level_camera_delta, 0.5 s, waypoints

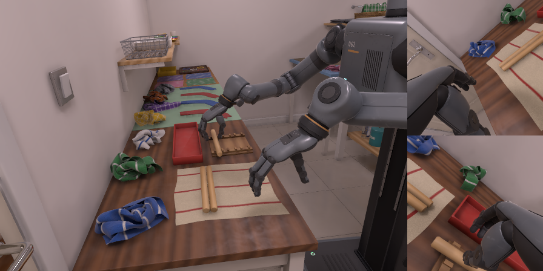R 4 442 979, 0 100 0, -100 0 -8, 35, tips 17 21 123, 26 73 125, 6 73 124, -15 74 121. L 150 363 523, 1 100 -1, 100 -1 4, 96, tips 17 13 122, 29 -106 123, 6 -107 125, -18 -107 121. Base. Camera 1325, -3 41 91, 100 8 0

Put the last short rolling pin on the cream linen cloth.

R509509558500500500500t500500500i500500500m500501500r500500500 L500500500 B500500500
